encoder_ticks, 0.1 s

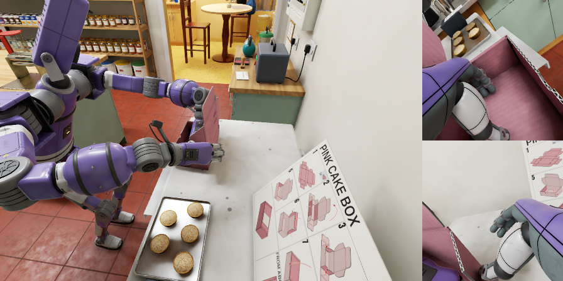R joints 128 52 -91 82 112 -28 41, 695 -146 140, 13 81 -58, 99 -10 8, 58, tips 12 13 124, 21 86 125, 4 86 125, -13 86 121. L joints 115 5 -64 42 97 -80 -61, 635 -42 17, 1 -1 -100, 5 100 -1, 64, tips 15 -6 124, 21 -84 125, 4 -85 125, -13 -86 122. Torso joints 297. Base. Camera 777 -663 593, -10 77 -63, 99 13 0
3500,2637,1011,2976,3321,1733,2513,58,12,13,124,21,86,125,4,86,125,-13,86,121,3361,2106,1323,2521,3153,1137,1358,64,15,-6,124,21,-84,125,4,-85,125,-13,-86,122,297,0,0,2048

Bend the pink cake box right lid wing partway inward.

3539,2626,962,3017,3297,1758,2576,64,15,6,124,21,86,125,4,86,125,-13,86,121,3348,2105,1323,2511,3153,1145,1343,49,15,-11,124,21,-83,125,4,-84,125,-13,-86,122,296,0,0,2048
